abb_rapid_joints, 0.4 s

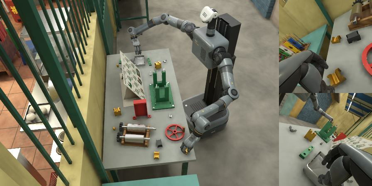R joints 57 86 -97 54 -6 88 52, 497 -479 64, 8 32 -95, 12 94 32, 26, tips 17 25 124, 25 68 125, 6 68 124, -14 68 121. L joints 22 65 -5 69 60 -60 6, 602 636 60, 1 0 -100, -96 -26 -1, 48, tips 17 -14 123, 27 -79 124, 6 -79 124, -13 -40 67. Torso joints 576. Base. Camera 1110 1358 1547, -20 -65 -73, -92 38 -9
T_ROB_R: MoveAbsJ [56.7,86.0,-97.0,53.8,-5.6,88.1,51.7], vmax, fine, tool0;
T_ROB_R: g_MoveTo 26.4;
T_ROB_R: Set_thumb [16.6,25.3,123.7];
T_ROB_R: Set_index [25.4,68.0,124.8];
T_ROB_R: Set_middle [5.6,68.3,124.3];
T_ROB_R: Set_ring [-14.5,68.2,121.2];
T_ROB_L: MoveAbsJ [21.7,65.2,-5.0,69.3,59.8,-59.9,5.6], vmax, fine, tool0;
T_ROB_L: g_MoveTo 48.3;
T_ROB_L: Set_thumb [17.1,-14.4,123.5];
T_ROB_L: Set_index [26.5,-79.3,124.4];
T_ROB_L: Set_middle [5.6,-79.1,124.1];
T_ROB_L: Set_ring [-13.1,-40.4,66.6];
Set_torso [575.8];
Set_base [0.0,0.0,0.0];

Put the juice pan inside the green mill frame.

T_ROB_R: MoveAbsJ [53.8,84.4,-97.1,52.9,-4.4,86.8,49.4], vmax, fine, tool0;
T_ROB_R: g_MoveTo 25.8;
T_ROB_R: Set_thumb [16.5,25.3,123.8];
T_ROB_R: Set_index [25.1,68.1,125.0];
T_ROB_R: Set_middle [5.6,67.7,124.2];
T_ROB_R: Set_ring [-14.8,68.7,121.2];
T_ROB_L: g_MoveTo 48.7;
T_ROB_L: Set_thumb [17.1,-14.1,123.5];
T_ROB_L: Set_index [26.3,-79.4,124.4];
T_ROB_L: Set_middle [5.6,-79.3,124.2];
T_ROB_L: Set_ring [-13.1,-40.3,65.9];
